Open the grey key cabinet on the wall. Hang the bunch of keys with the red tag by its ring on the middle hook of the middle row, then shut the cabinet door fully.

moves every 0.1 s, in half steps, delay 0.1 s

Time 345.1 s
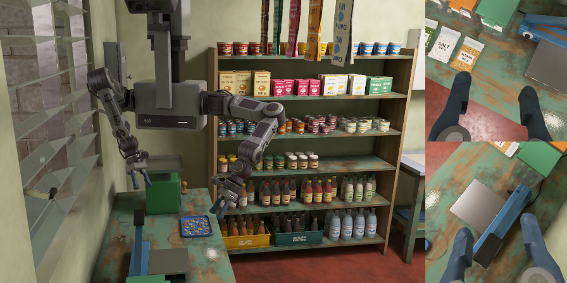C516 R437641574537582456449478417056e398538588 L510650535452581466461515591056e564571595

B548509541
B542508535
B535507530
B528506524
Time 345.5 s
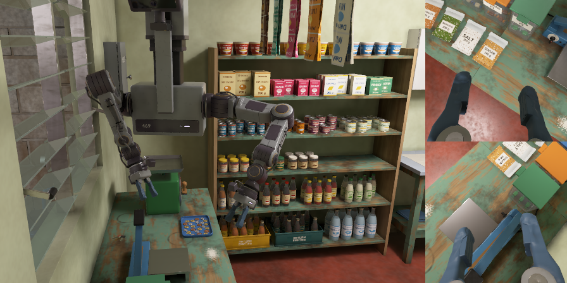C516 R447641554542582460458478412056e406538563 L523650523456581461452515586056e571571589

B521504518
R499500501 B514502511
hold
hold
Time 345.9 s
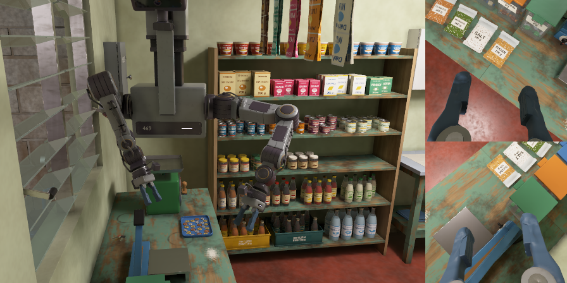C516 R450641547543582462461478410056e410538555 L528650519457581459449515584056e573571586

hold
hold
hold
hold
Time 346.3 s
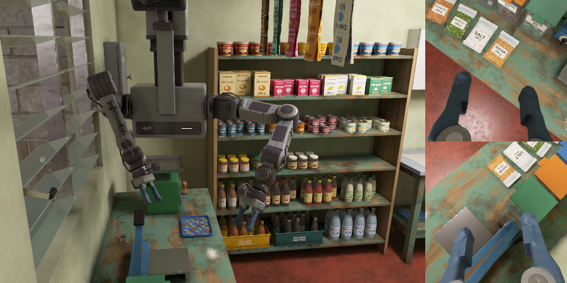C516 R450641548543582462461478410056e409538555 L527650520457581460449515585056e573571586

R478510515502486507500
R456522528504474517500
R440532540505462521500
R437534543507460522500
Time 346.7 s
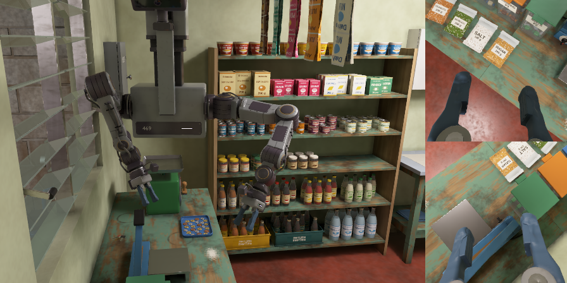C516 R445644552541585468473477406056e406539555 L527650520457581460449515585056e573571586

R439536545505458521500
R439538547507456519500
R442540550508456518500
R443542551508456518500
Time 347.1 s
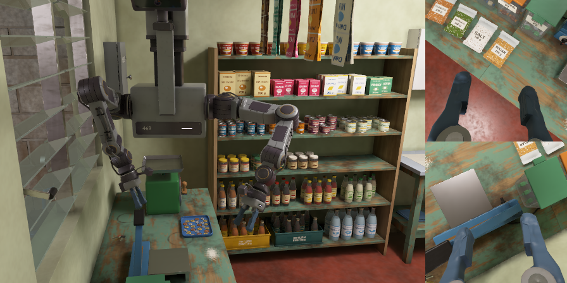C516 R435650559538591481500479402056e401542553 L527650520457581460449515585056e573571586

R446544554508456515500
R448546555508454515500
R450548560509454514500
R450550562509454511500
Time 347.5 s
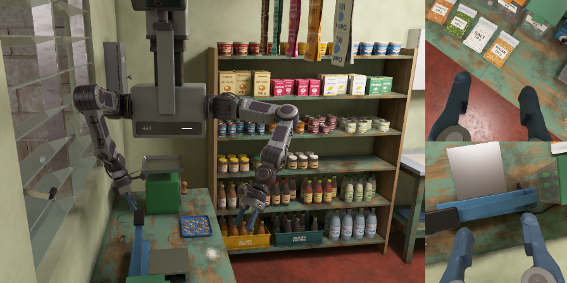C516 R426658569533594495528485405056e399549551 L527650520457581460449515585056e573571586

R450552565510454509500
R450552568510454509500
R453554571512454508500
R456558573510454506500
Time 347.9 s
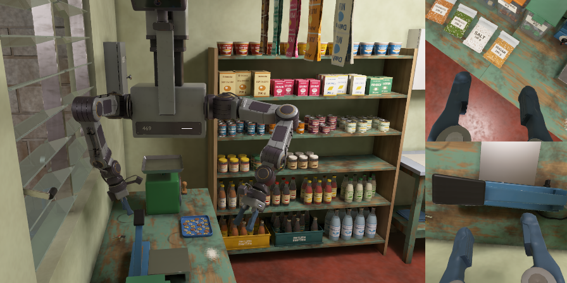C516 R417667580527596508553492415056e397559549 L528650520457581460449515585056e573571586

R456560579512454505500
R457562582513454504500
R458562583514454502500
R460564584514454499500
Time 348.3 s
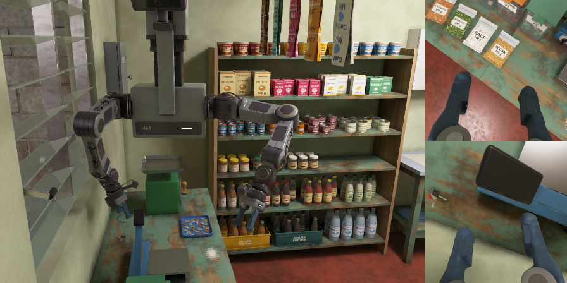C516 R410678593521595522574499432056e398573549 L527650519457581460449515585056e573571586

R461568589514454499500
R461570591515456498500
R463572596515456498500
R465572597515456495500
